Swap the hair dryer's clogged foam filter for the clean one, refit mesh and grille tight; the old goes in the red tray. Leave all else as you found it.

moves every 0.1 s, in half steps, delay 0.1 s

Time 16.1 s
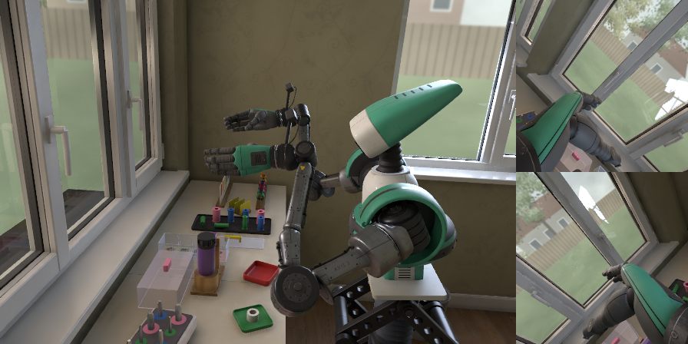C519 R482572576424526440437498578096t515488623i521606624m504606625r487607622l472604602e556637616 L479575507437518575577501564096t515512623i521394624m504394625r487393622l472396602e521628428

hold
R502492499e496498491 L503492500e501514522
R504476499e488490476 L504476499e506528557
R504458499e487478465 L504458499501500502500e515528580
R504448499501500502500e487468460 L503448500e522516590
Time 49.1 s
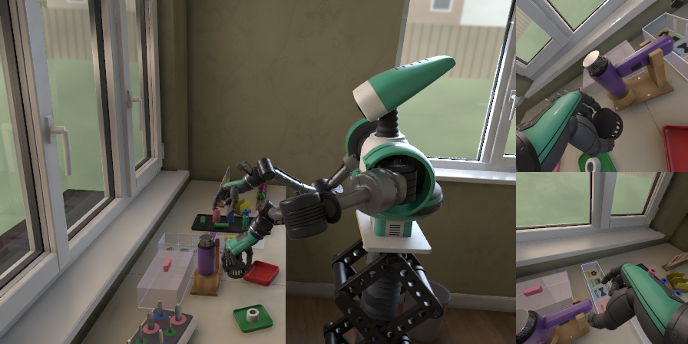C519 R470650574466587464427500568042t515508624i515585625m506544574r490540566l479539559e565647620 L487681529500600500600500509034t514486624i515420625m506455563r490457556l478458551e527598455

R483472402498480501500e445466480 L511576495502524499500e506524498
R481476406498480501500e441456490 L505572497500514500500e502528506
R480486412500480500500e443452491 L504554499500508500500e500524510
R482494422500484500500e454460483 L502534499
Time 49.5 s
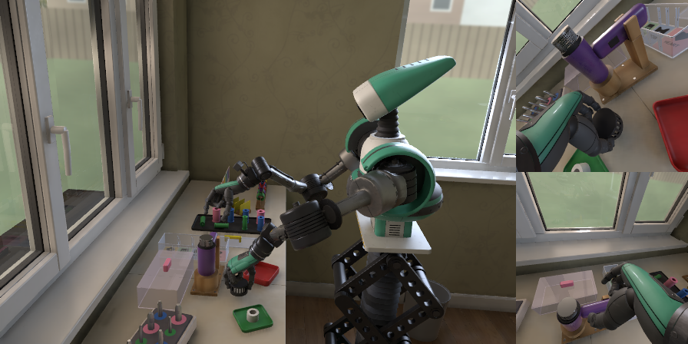C519 R466646554472587460418500557042t515508624i515585625m506544574r490540566l479539559e553639617 L489696528501600500600499496034t514486624i515420625m506455563r490457556l478458551e528603455

R486502446500490500500 L500520500
R493508469 L501516502
R496508488498498501500 L500508500
L500504500t502483498
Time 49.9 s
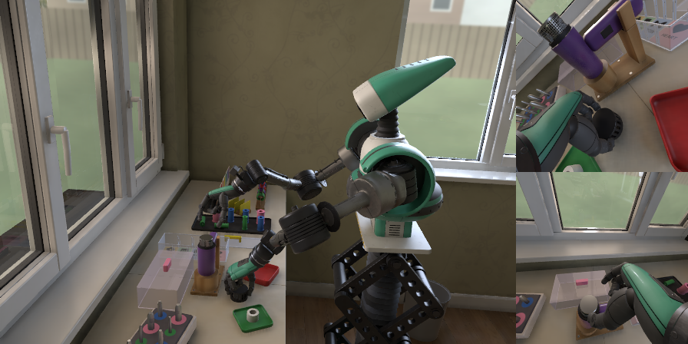C519 R464647545474587458415500553042t515508624i515585625m506544574r490540566l479539559e550636613 L489699528501600500600499496034t514486624i515420625m506455563r490457556l478458551e528605456

hold
hold
hold
hold
R500510497t500504500i500496500 L500502500t501491499i501509499
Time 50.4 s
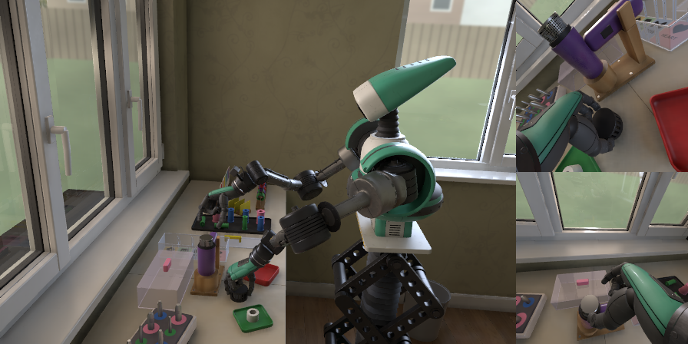C519 R464647546473587458415500553042t515508624i515585625m506544574r490540566l479539559e550637613 L489699528500600500600500496034t514486624i515420625m506455563r490457556l478458551e528605456

R499522496i500495500r500500499 Lt499500500i500501500
R498536490500500497500t500501500i500498500r500500499 Lt500501500i500499500
R497542485t500501500i500498500 Lt500501500i500498500
R496544483t500506500i500494500m500500499r500500499l500500499 L502500499t500502500i500498500
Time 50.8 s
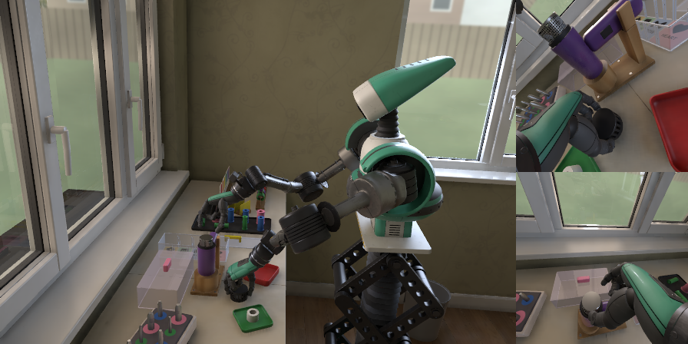C519 R463655543474587458415501553037t515511624i515581625m506544574r490540566l479539559e551638612 L489700528501600500600499496037t514489624i515418625m506455563r490457556l478458551e528605456

R494540485t500504500i500497500m501500500r500500501l500500501 Lt500503500i500497500
R494530487t500508500i500495500m500500501r500500501l500500501 Lt500507500i500493500m500501504r500500503l500501503
R493522490t500509500i500495500m500500501 Lt501505500i500495500m500500506r500501504
R495512493t500503500 Lm500500506r500502507l501502506
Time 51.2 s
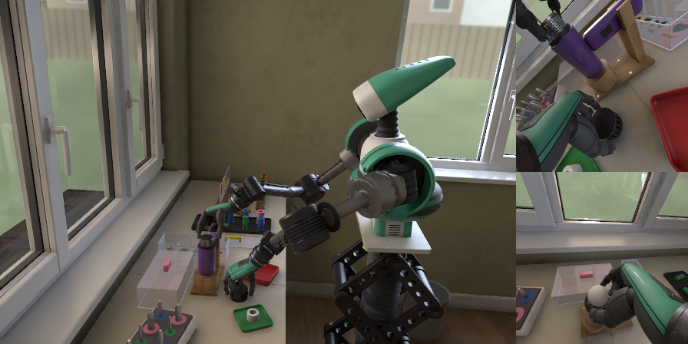C519 R462661541474587458415501553025t515519624i515575625m506544575r490540566l479539560e552639609 L489700528501600500600499496045t514494624i515412625m506456568r490458559l478459554e528605456

Rt500499500i500495500 Lm500500506l500501503
Rt500502500i500497500m500500499r500500499l500500499 Lm500501505r500500504l500500503
Rt501508499i501494499m500500497r500500497l500500498 Lr500500502l500500502
Rt501513498i501491498l501500497 Lm500500502r500500502
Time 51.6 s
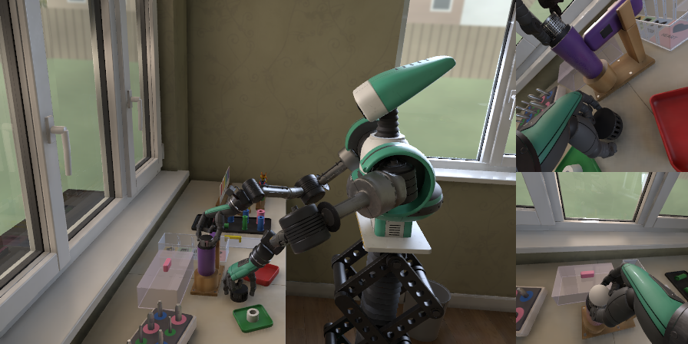C519 R462661541474587458415501553025t515519625i515574625m506544573r490540565l478539559e552639609 L489699528501600500600499496045t515495624i515412625m506457573r490459564l478460557e528605456

Rm500500497r500500497
Rt500512498i501489498m500500497r500500497l501501497 Lr500500502l501500501
Rm500500497r500500497 L500500500
Rm500500497r500500497l501500498
Rt501512498m500500497r500500497l500500498 Ll500501501
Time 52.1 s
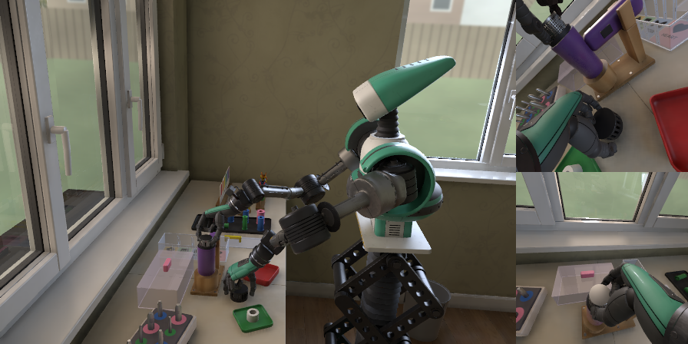C519 R462661541474587458415501553024t515520624i515573625m506544569r490540561l479540555e552640609 L489700528501600500600499496046t515495624i515412625m506456574r490459566l479460559e528605456

hold
Rm500500497r500501497l500500498 L500500500
hold
Rm500500497l500501498
hold
Rm500501498r499501499
R500492500 L500494500
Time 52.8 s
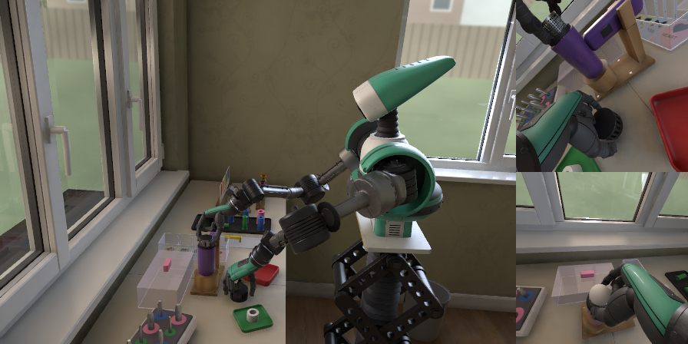C519 R462661541474587458415501553024t515520624i515573625m506544563r490541557l478541551e552639609 L489700528501600500600499496046t515495624i515412625m506456574r490459566l479461560e528605456

R500478500 L500480500
R502460503r500502499l500501499e489488508 L498458501501500502500
R507446507e487484509 L497436500503500500500
R517450525500502500500e498492521 L492432496509502499500t500505500i500495500
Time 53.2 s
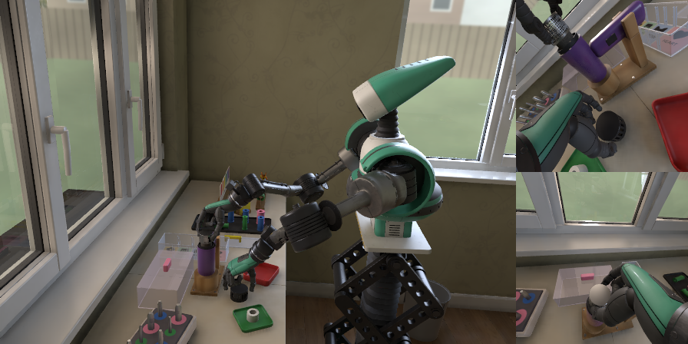C519 R462654541474587458415501553024t515520624i515573625m506545563r490543556l478542551e550638610 L489692528500600501600500496046t515495624i515412625m506456574r490459566l479461560e528602454

R533466547500506500500e515506538 L483438493519504496500
R548496569500510500500e535522556 L476450490527506493500
R555522579500512500500e550530565 L469458487533508494500
R557544582500512500500e564532567 L466464487537510494500
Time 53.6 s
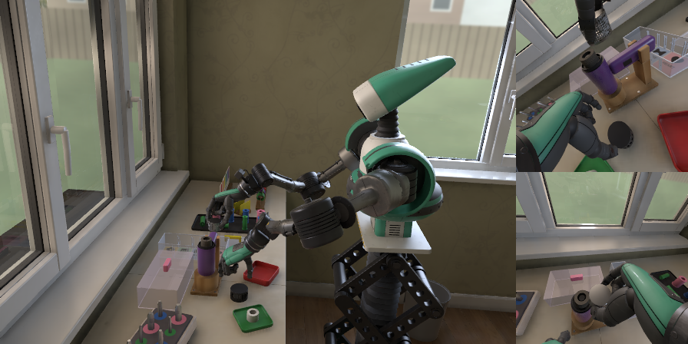C519 R471652554471587459419500558024t515520624i515573625m506545563r490543556l478542551e556641620 L484680527504598519600497492053t515499624i515407625m506456574r490459566l479461560e534596444

R556558580500512500500e570528565 L465468485537508494500
R554566577500512500500e574522563 L462472485537508494500
R552570574499514498500e576514559 L460478484537508494500
R543562565499512498500 L465484488533508494500
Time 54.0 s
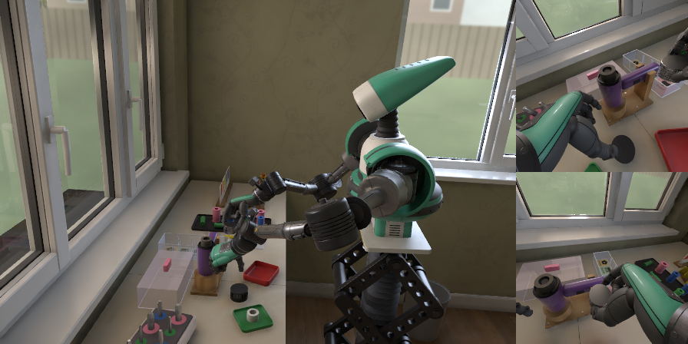C519 R484666572467587462425501566024t515520624i515573625m506545563r490543556l478542551e572646634 L475674524512588546598496483053t515500624i515407625m506456574r490459566l479461560e539593438

R531546547502508499500 L471490491524506496500e486468512
R523538533502506499500 L475496496518504497500e485480513
R521534527500506500500 L474498501516502499500e507530495
R521536529500506500500 L477500494515502497500e531578478
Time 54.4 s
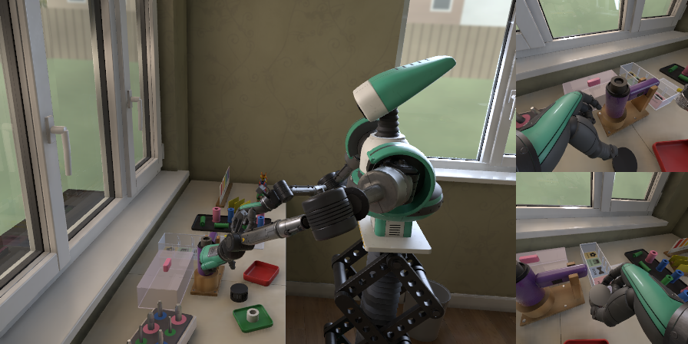C519 R488674579466587464428501569024t515520624i515573625m506545563r490543556l478542551e581646640 L471673525515582556598496480053t515500624i515407625m506456574r490459566l479461560e538592440

R523544533500506500500 L473498480519504496500e533582484
R527562535502508499500 L468500479524506496500
R525574536500508500500 L461498486529506497500
R519586531500506500500 L456500489533506494500
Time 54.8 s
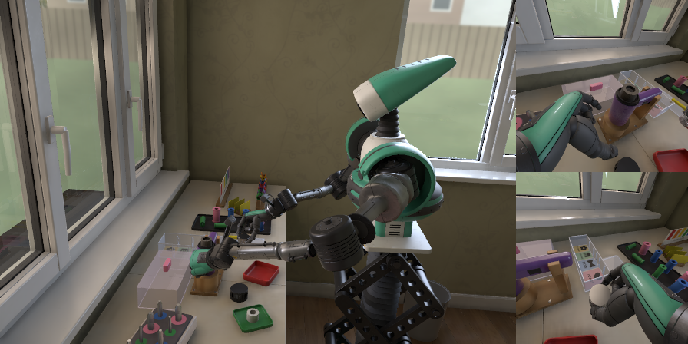C519 R494688587464587466432501573024t515520624i515573625m506545563r490543556l478542551e589646643 L463672521521569570597496475053t515500624i515407625m506456574r490459566l479461560e542607439

R512582521500504500500 L452498487535508495500
R506564508e509508496 L455498488535508495500
R502542503e502504496 L461498490531506495500e486556549
R501526502e499504496 L473498492520504498500e490540541
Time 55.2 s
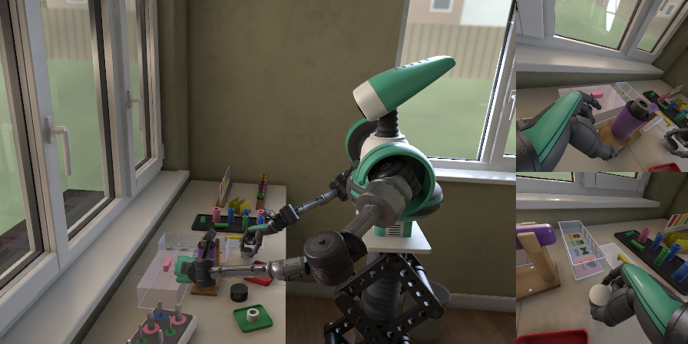C519 R495701589464587466433501574024t515520624i515573625m506545563r490543556l478542551e593648643 L454671519528550582595499469053t515500624i515407625m506456574r490459566l479461560e540621448

R502518499t501507499i501493499 L485500496512502499500
R500510500t500501500i500499500
R502508499t500499500i500501500
Rt499498500i500502500
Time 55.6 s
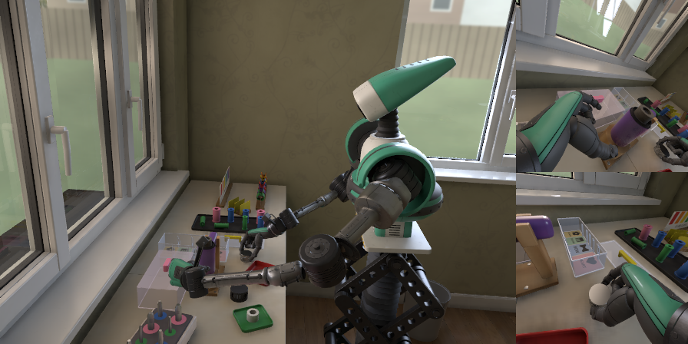C519 R495702589464587466433501574026t516519624i515575625m506545563r490543556l478542551e593648642 L453671519528547584595500468053t515500624i515407625m506456574r490459566l479461560e539623452

R500502500t499498500i500502500
Rt499497500i500502500
Rt500497500i500503500
Rt500497500m500499505r500499502l500499501
Rm500499506r500498506l501498505
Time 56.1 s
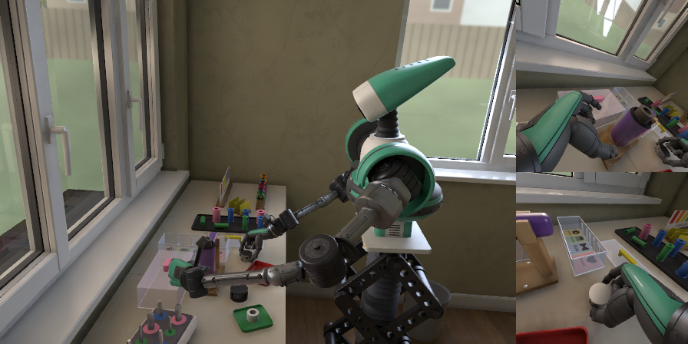C519 R495703589464587466433501574031t515516624i515578625m506545563r490543556l478542551e593648642 L453671519528547584595500468053t515500624i515407625m506456574r490459566l479461560e539623452

R500494500t500497500i500503500m500500506r500498504l500498504 L502500503
R500482500m500500506r500497504l501499506 L506502513502500499500
R499462498m500500505r500498504 L511506526e511516505
R495438493500498500500m500500504l501500504 L518510543
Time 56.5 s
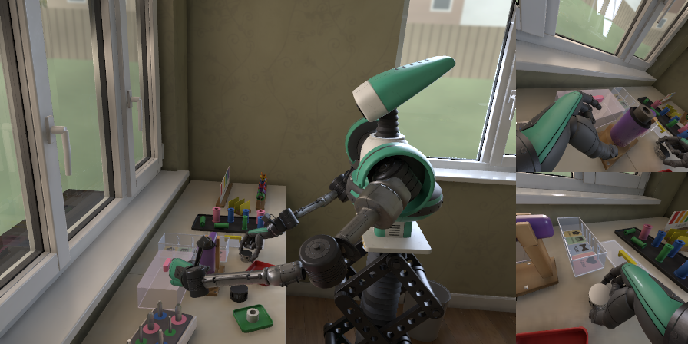C519 R495699589464587466433501574035t515513624i515581625m506544572r490539562l478539557e593648643 L454672522528547584595500468053t515500624i515407625m506456574r490459566l479461560e540625452

R489420484500496500500m500500502 L522512553501498502500
R478410469498492501500r500501502e464492498 L521510551
R468408454498488501500e450494488 L517506545t500496500i500504500
R461414444498488501500e441498475 L514504541t500490500i500510500
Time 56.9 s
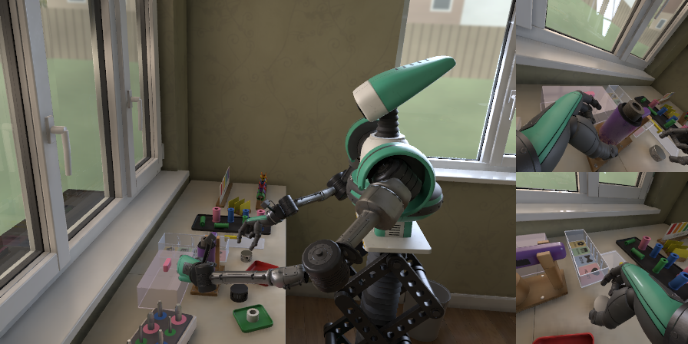C519 R491681583465587464429501571035t515512624i515581625m506544574r490540565l479539559e586646642 L458674532527546584595500469052t515499624i515408625m506456574r490459566l479461560e542628453

R456422438498488501500 L513504540t500489500i500512500
R453428433497486502500r500500501 L511502534t500489500i500511500
R451430430497486502500 L508500521t500499500i501502500
R451432430500488503500 L505500511t500496500i501505500m500500498r500500498l500499498
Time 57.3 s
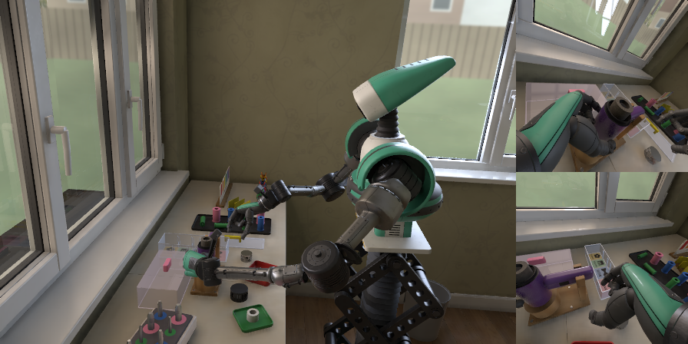C519 R482667571467586460424501564035t515512624i515581625m506544574r490540566l479539559e572646633 L460674538527546584595500469036t515488625i514419625m506456574r490459566l479461560e541628454

R451434430500488503500e430482449 Lt501491499i501510499m500500497r500500497l501500497
R451436430497486502500e432474448 Lt501490499m500500497l501499497
R453442433497488502500e439474448 Lt501488499i501512499m500500497r500500497l501499497
R460452440498490501500e449476452 Li501513499m500500497r500500497
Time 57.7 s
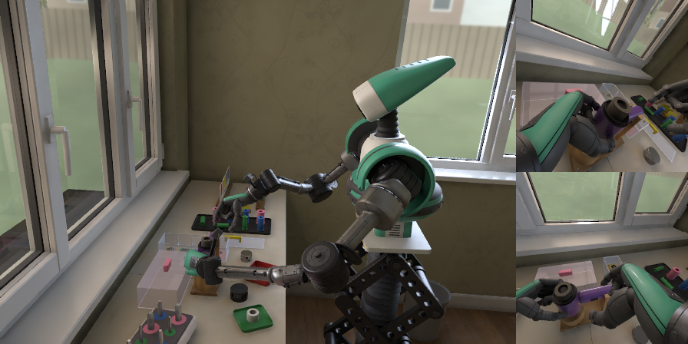C519 R471654555470585456418501557035t515512624i515581625m506544574r490540566l479539559e558641622 L461674539527546584595500469035t515487624i515419625m506456571r490459563l479460557e541629454

R469470453498492501500e465480464 Lm500500497l500500498
R480492472498494501500 Lm500500497r499500497l500500498
R491506487 Lm500500497l500500498
hold
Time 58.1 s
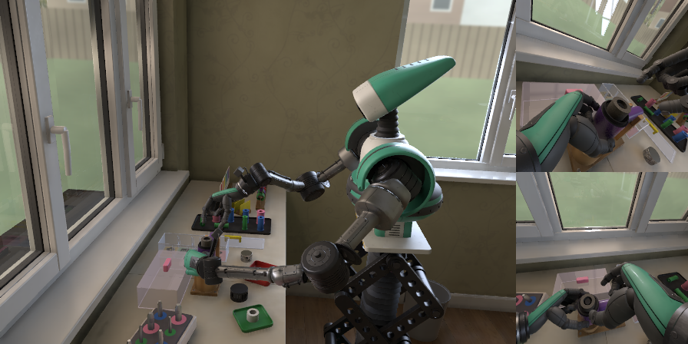C519 R466649547472584454415501553035t515512624i515581625m506544574r490540566l479539559e553639616 L461674539527546584595500469034t515487624i515420625m506456567r490459560l479460554e541629454

R500502500 Lm500500497r500499497l500499498
hold
hold
Lm500499499r500499499l500499499
